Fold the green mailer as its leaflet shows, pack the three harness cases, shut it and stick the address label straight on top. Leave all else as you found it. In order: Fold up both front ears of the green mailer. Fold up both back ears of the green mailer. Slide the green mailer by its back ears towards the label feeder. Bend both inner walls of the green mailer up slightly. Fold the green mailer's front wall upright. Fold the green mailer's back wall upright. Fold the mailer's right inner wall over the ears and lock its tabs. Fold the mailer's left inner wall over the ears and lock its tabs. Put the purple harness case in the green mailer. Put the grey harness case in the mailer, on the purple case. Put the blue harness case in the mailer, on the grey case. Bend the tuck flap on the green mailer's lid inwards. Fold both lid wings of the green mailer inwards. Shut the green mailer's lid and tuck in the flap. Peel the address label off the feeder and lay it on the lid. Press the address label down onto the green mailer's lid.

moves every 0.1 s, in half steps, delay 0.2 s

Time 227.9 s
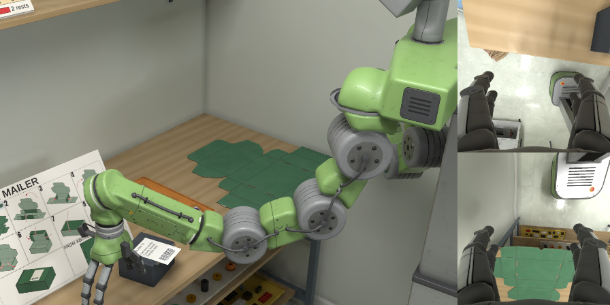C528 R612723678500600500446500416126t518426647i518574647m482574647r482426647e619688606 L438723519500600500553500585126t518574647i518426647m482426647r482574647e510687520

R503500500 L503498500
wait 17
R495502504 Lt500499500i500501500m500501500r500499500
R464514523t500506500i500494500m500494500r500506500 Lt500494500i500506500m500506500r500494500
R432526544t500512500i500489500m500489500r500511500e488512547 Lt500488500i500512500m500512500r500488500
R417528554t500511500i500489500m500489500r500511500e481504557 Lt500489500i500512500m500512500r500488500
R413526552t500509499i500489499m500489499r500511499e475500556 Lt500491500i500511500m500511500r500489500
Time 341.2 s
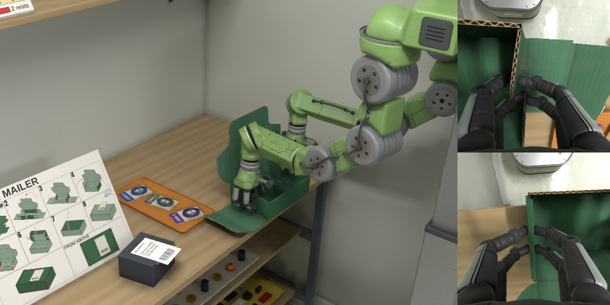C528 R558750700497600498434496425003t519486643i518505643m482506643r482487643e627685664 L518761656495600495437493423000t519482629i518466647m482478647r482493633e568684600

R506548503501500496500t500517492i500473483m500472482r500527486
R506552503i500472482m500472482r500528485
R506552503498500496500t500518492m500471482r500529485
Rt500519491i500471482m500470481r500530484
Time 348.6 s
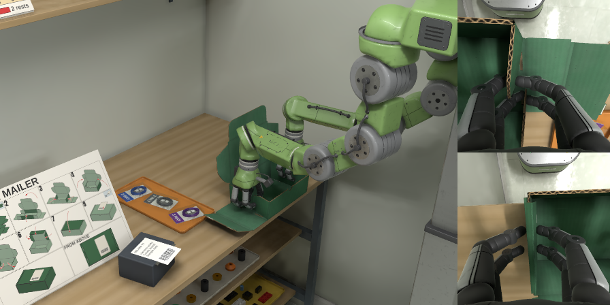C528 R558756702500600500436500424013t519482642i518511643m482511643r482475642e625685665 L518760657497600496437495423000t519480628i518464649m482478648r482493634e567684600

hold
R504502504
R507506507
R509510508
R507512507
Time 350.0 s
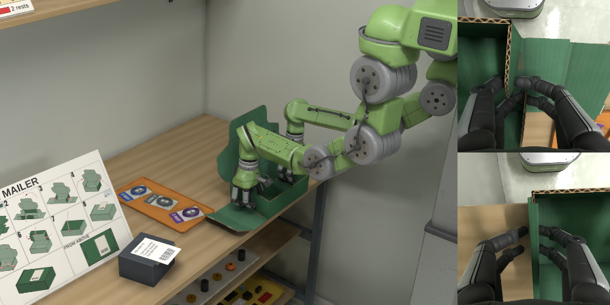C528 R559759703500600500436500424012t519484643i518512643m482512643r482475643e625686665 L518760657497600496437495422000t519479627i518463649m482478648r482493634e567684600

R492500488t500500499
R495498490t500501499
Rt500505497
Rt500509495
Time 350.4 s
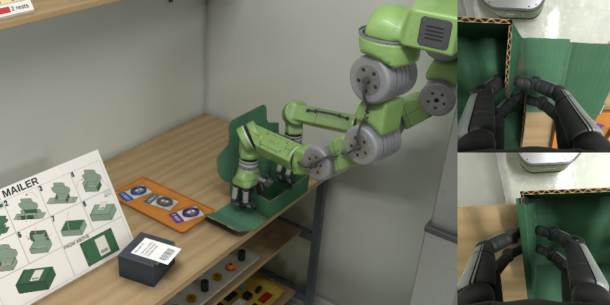C528 R557759701500600500436500424012t519481643i518510643m482510643r482475643e624686665 L518760657497600496437495423000t519479627i518463649m482478648r482493634e567684600

Rt500513493
Rt500515491
Rt500517491
Rt500517492
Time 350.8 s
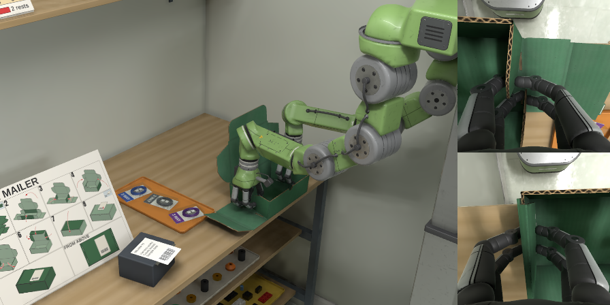C528 R558760701500600500436500423010t519483641i518510643m482510642r482475643e625686665 L518760657497600495437494423000t519480627i518464649m482478648r482493634e567684600

Rt500516494
Rt500513496
Rt500500502i500504502m500504502r500498501
R496494496t500488506i500508504m500508504r500499504
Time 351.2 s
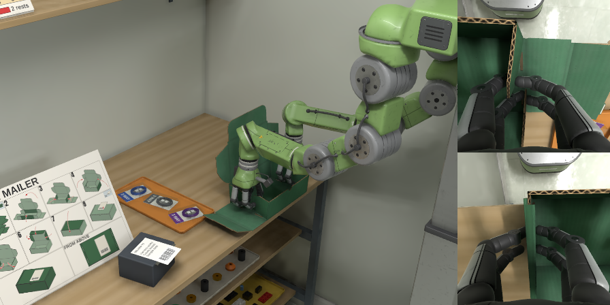C528 R558760701500600500436500423006t519488640i518510643m482510643r482475643e625686665 L517760657497600495437494423000t519480627i518464649m482478648r482493634e567684600

R499492499
R504492504
R507494507t500497501r500504501
R506494505r500505500
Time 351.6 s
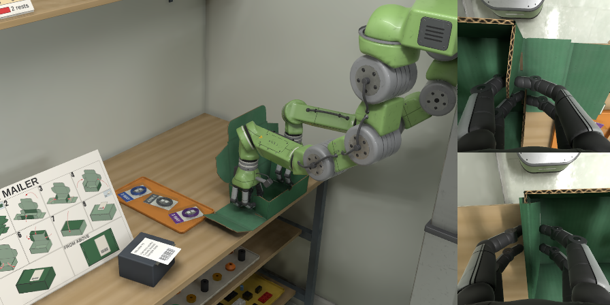C528 R557758701500600500436500423024t519478646i518517646m482517646r482474646e625686665 L517760657497600496437495423000t519479627i518463649m482478648r482493634e567684600

Rr500505500
Rr500505500
R501498501r500505500
Rr500505500
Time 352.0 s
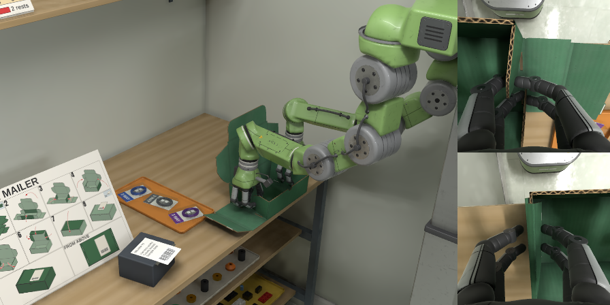C528 R558758702500600500436500424027t519476647i518519647m482519647r482478647e625685665 L517760657497600496437495423000t519479627i518463649m482478648r482493634e567684600

R501498501r500505500
R501500501r500505500
R503506500r500505500
R503506500r500505500
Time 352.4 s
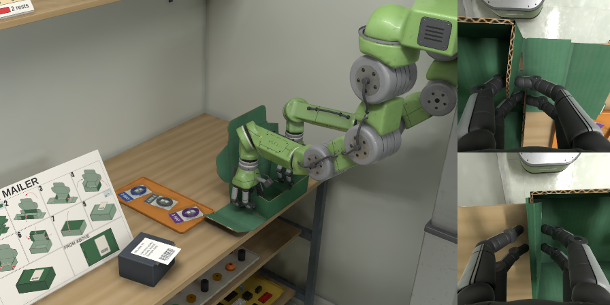C528 R558758702500600500436500424027t519476647i518519647m482519647r482484647e625685665 L517760657497600496437495423000t519480627i518464649m482478648r482493634e567684600

Rr500505500
Rr500506500
Rt500501500r500501500
Rt500515494i500479491m500479491r500520489
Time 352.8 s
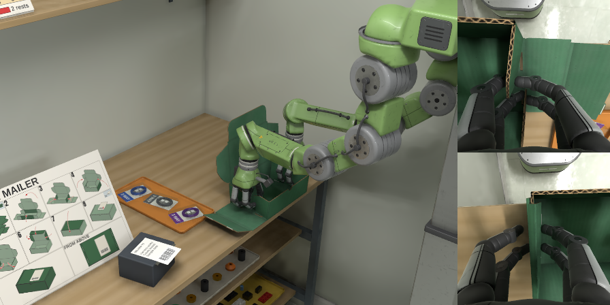C528 R558758702500600500436500424027t519476647i518519647m482519647r482489647e625686665 L517760657497600496437495423000t519480627i518463649m482478648r482493634e567684600

Rt500528488i500462479m500462479r500536476
Rt500532482i500455469m500456469r500544464
R500498500t500521488i500462472m500462472r500543465
Rt500519489m500462473r500543466
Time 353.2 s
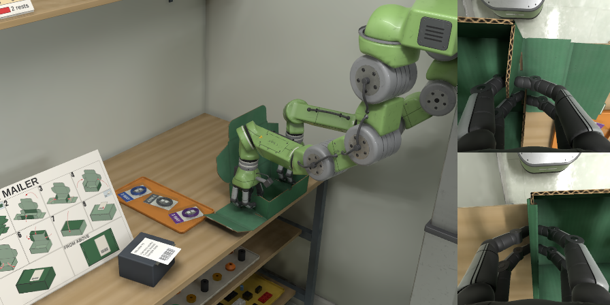C528 R558759702500600500435500424003t519491642i518510644m482511644r482492646e625686665 L517760657497600496437495423000t519479627i518463649m482478648r482493634e567684600

R501496499i500463473
R501494499
hold
R501494499
hold
R499494499
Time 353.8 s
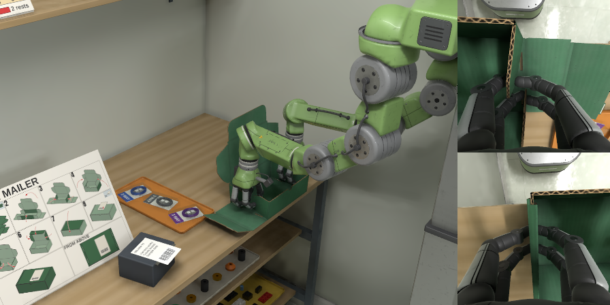C528 R558759702500600500435500424003t519491642i518510644m482510644r482492645e625686665 L518760657497600496437495423000t519480627i518464649m482478648r482493634e567684600

R499492499
hold
Lm500506498
Lm500509496
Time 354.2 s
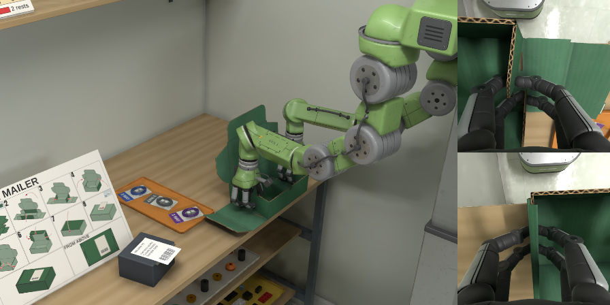C528 R558758702500600500435500424003t519491642i518510644m482510644r482492645e625685665 L517760657497600496437495423000t519480627i518463649m482478648r482493634e567684600

Lm500513495
Lm500517494
R501498499 Lm500519494
R501504499
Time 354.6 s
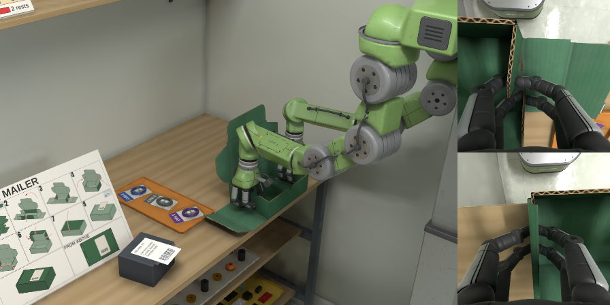C528 R558758702500600500435500424003t519491642i518510644m482510644r482492645e625685665 L517760657497600496437495423000t519480627i518463649m482477647r482492633e567684600

R503508500
R503506500
hold
hold
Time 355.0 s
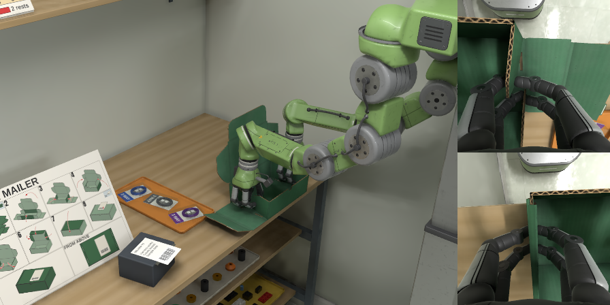C528 R558759702500600500435500424003t519491642i518510644m482510644r482492645e625686665 L517760657497600496437495423000t519479627i518463649m482478647r482492633e567684600

hold
R501500499500500500500
Lt500510511i500501500m500507499r500508507
Lt500529522m500511498r500517510
Lt500533522m500514496r500517509
Lt500526512i500500501m500514496r500518508
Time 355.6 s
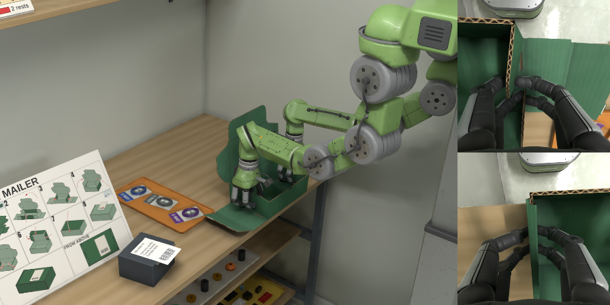C528 R558759702500600500435500424003t519491642i518510644m482510644r482492645e625686665 L517760657497600496437495423001t519480628i518464649m482478647r482493634e567684600

Lt500516502m500503499r500518506
Lt500515500m500495502r500516504
Lt500518501m500491503r500510501
Lt500515501r500504499
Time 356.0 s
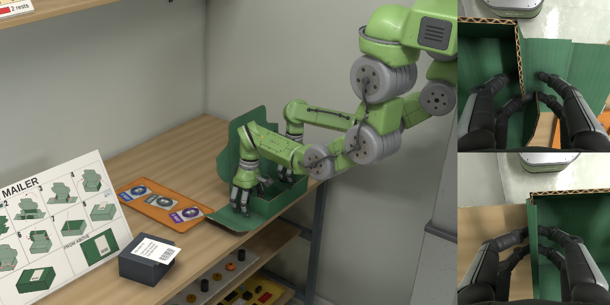C528 R558759702500600500435500424003t519491642i518510644m482510644r482492645e625686665 L518760657496600495437494422034t519514649i518464648m482492644r482515646e567684601

hold
Lm500498500
hold
hold
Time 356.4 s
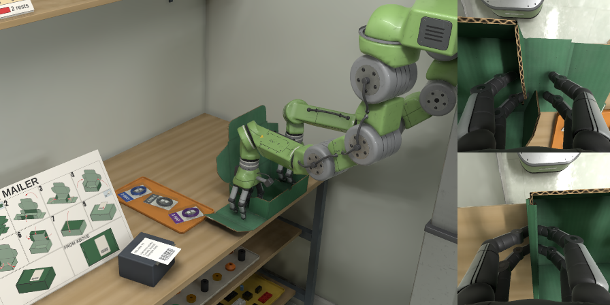C528 R558759702500600500435500424003t519491642i518510644m482510644r482492645e625686665 L518760657496600495437494422052t519533650i518464648m482483647r482524646e567684601

L500498497500500500500
L500492500501500499500
L500484503503500500500
L500480506504500498500t500496499
L505486507508500500500t499493498
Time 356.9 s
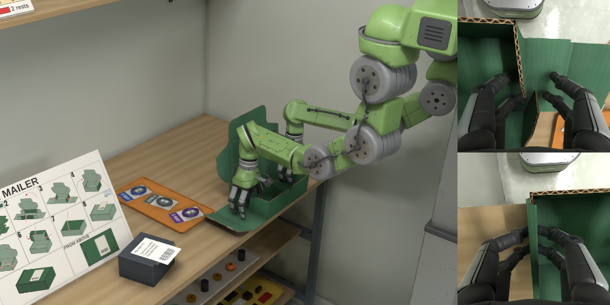C528 R558759702500600500435500424003t519491642i518510644m482510644r482492645e625686665 L517760657497600496437495422054t519534650i518464649m482482647r482524646e567684600

L509492511511502502500t499493498
L512496514511504502500t500495498
L512496514511504502500
L509496508
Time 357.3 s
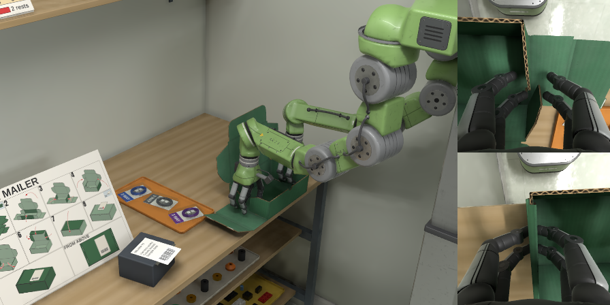C528 R558759702500600500435500424003t519491642i518510644m482510644r482492645e625686665 L518757659497600501437499423047t518528648i518464649m482482647r482524646e568684599

L504498501503500500500t500499499
hold
hold
hold
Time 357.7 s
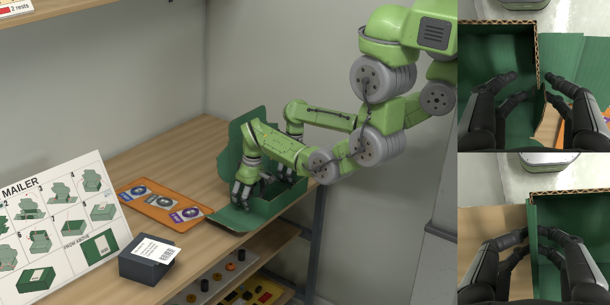C528 R558759702500600500435500424003t519491642i518510644m482510644r482492645e625686665 L520757661496600507435503424045t519525647i518464649m482482647r482524646e570685597

hold
L501500499
L501502499
hold
hold
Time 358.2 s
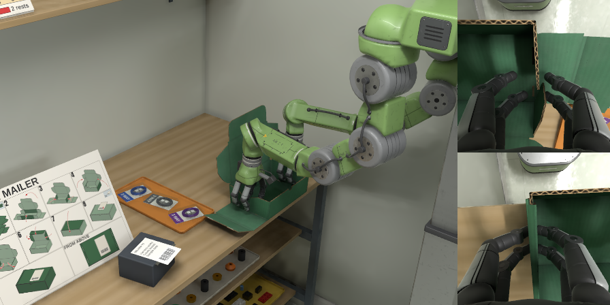C528 R558759702500600500435500424003t519491642i518510644m482510644r482492645e625686665 L520757661496600507436503424044t519524646i518464649m482482647r482524646e570685597

hold
Lt500495500i500512497m500505500r500496500
hold
Lm500505500
Lt500495500i500507499m500505500r500496500
Li500505500m500505500r500496500
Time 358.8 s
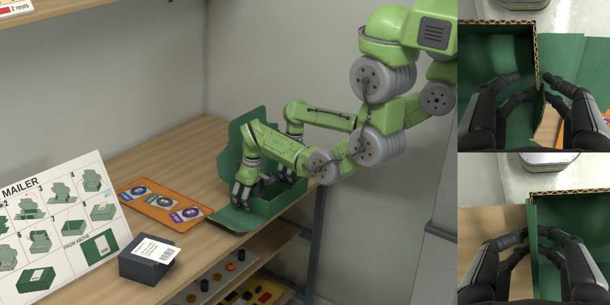C528 R558759702500600500435500424003t519491642i518510644m482510644r482492645e625686665 L520757661496600507436503424032t519521646i518472647m482485647r482522646e570685597

Lt500495500i500505500m500505500r500496500
Lt500495500i500505500m500506500r500496500
Lt500495500i500505500m500505500r500496500
Lt500495500i500505500r500496500
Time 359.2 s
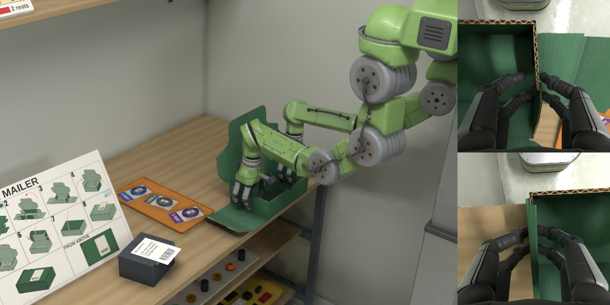C528 R558759702500600500435500424003t519491642i518510644m482510644r482492645e625686665 L520757661496600507436503424020t519516646i518479647m482491647r482518646e570685597

Lt500495500i500505500r500496500
Lt500495500i500505500r500496500
Lt500495500i500505500r500495500
Lt500496500i500505500r500500501
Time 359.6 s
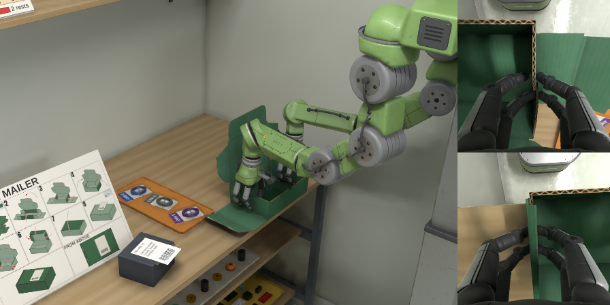C528 R558759702500600500435500424003t519491642i518509644m482510644r482492645e625686665 L520757661496600507436503424009t519510647i518485647m482495647r482514646e570685597

Li500505500r500501500
Li500502499m500503499r500497499
Lt500487492i500519490m500521488r500478489
Lt500474483i500535477m500536474r500463477
Lt500468476i500544465m500544462r500455466
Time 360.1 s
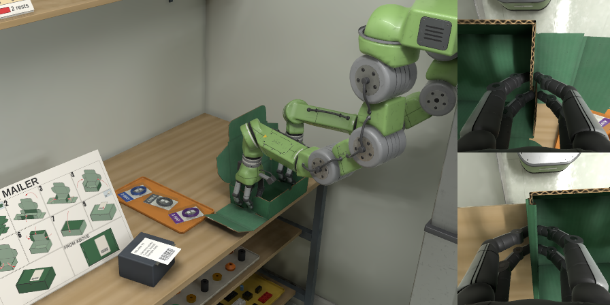C528 R558759702500600500435500424003t519491642i518510644m482510644r482492645e625686665 L520757661496600507436503424000t519506647i518489647m482495647r482513647e570685597

Li500543466m500543463
Lt500470478
hold
Lr500457468
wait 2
L500504500497500494500
L500508500492500490500
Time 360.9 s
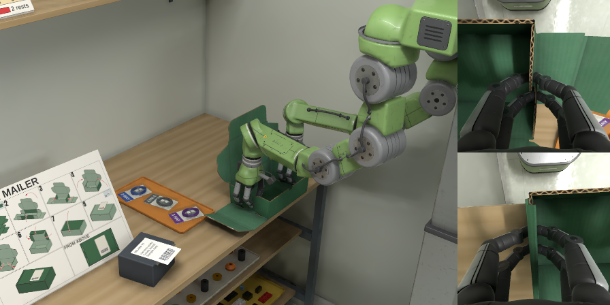C528 R558759702500600500435500424003t519491642i518509644m482510644r482492645e625686665 L520757661496600507435503424000t519503645i518491646m482498646r482510646e570685597

L500510500491500489500
L501516499491500489500
L501520499490500488500m500541465
L501524499488498486500
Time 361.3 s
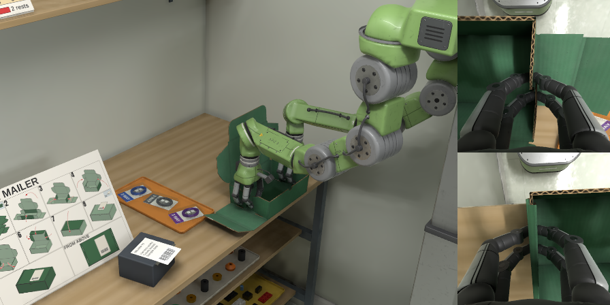C528 R558759702500600500435500424003t519491642i518510644m482510644r482492645e625686665 L520758661501600503435503424000t519503645i518491646m482498645r482510645e567683600

R500502500
L501522496495500493500
hold
hold
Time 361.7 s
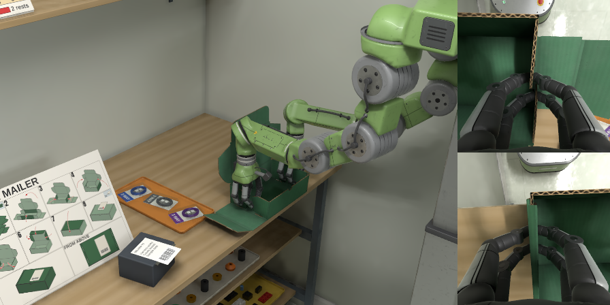C528 R559759702500600500435500424003t519491642i518510644m482510644r482492645e625685665 L520758661506600498436503423000t518503645i518491645m482498645r482510645e563681604

R501508501 L503522497494500492500
R502514504 L503522497491500489500
R502520504 L501520496490500488500
R503524506 L500520497490500488500
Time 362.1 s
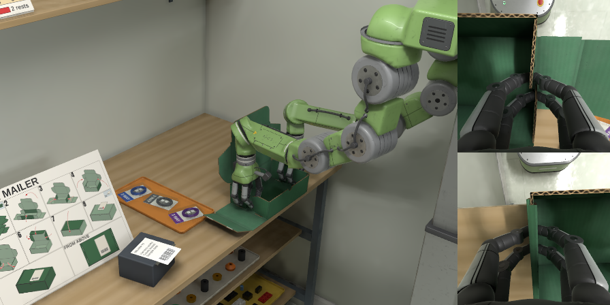C528 R559759702500600500435500424003t519491642i518510644m482510644r482492645e625686665 L520758661507600498436503424000t518503645i518491645m482498645r482509645e563681605

R503516503
R501506501
L503518497
R501506501
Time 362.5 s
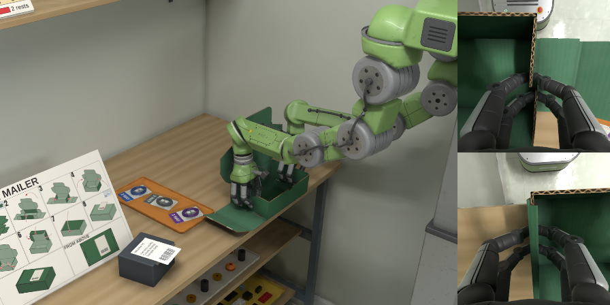C528 R559759702499600500435500424002t519491641i518510643m482510644r482492645e625686665 L520758661511599494436503423000t518503645i518491645m482498645r482509645e560679608

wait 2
Rt500510495i500479489m500479489r500524487
R501504501t500501500i500499500m500499500r500501500
Rt500499500i500501500m500501500r500499500
R500504500t500498500i500501500m500501500r500499500
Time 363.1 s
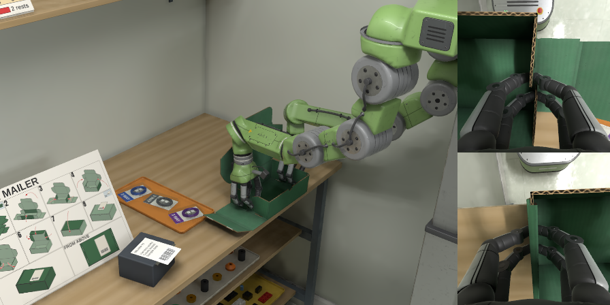C528 R559759702500600500435500424003t519491641i518510644m482510644r482492645e625686665 L520758661512599494436503423000t518503645i518491645m482498645r482509645e560679608

R500502500t500498500i500501500m500501500r500499500
Rt500498500i500501500m500501500r500498500
Rt500490502i500509501m500509501r500488500
Rt500489503i500512501m500511501r500486500
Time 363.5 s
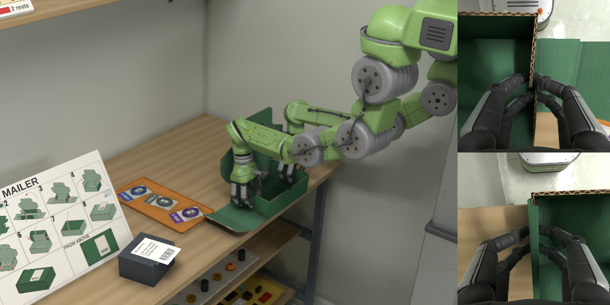C528 R559759702500600500435500424009t519489642i518513644m482513644r482489646e625686665 L520758661512599493436503423000t518503645i518491645m482498645r482509645e560679608

Rt500491504i500513502m500512502
Ri500510502m500509502r500494501
Rt500498501i500503501m500506501
R497500500i500498500
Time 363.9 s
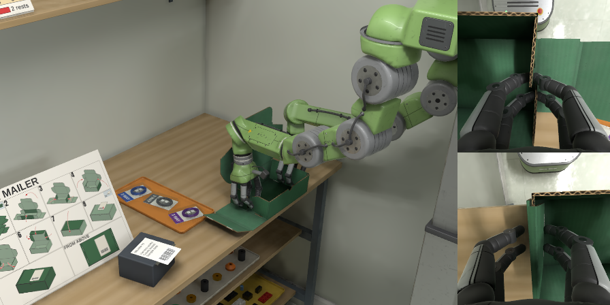C528 R559759702500600500435500424032t519478646i518526646m482525646r482477646e625686665 L520758661512599493436503423000t518503645i518491645m482498645r482509645e560679608

R497500500499500501500t500501501i500497500m500502500r500502500
R499492501493500505500t500503501i500499500m500501500r500505500
R500482503489500509500t500504501m500499500r500505500
R499476501488500510500t500506500m500499500r500505500
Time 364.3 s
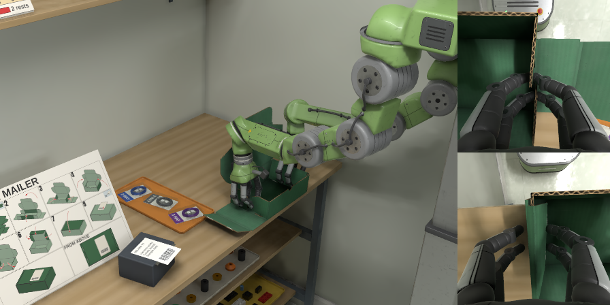C528 R559759702499600499435499424034t519477647i518527647m482530647r482476647e625686665 L520758661512599493436503423000t518503645i518491645m482498645r482509645e560679608

R499476501486500512500t500506500r500505500
R499476501485500511500t500506500r500505500
R500476503485500511500t500506500r500505500
R500486503t500501500r500505500
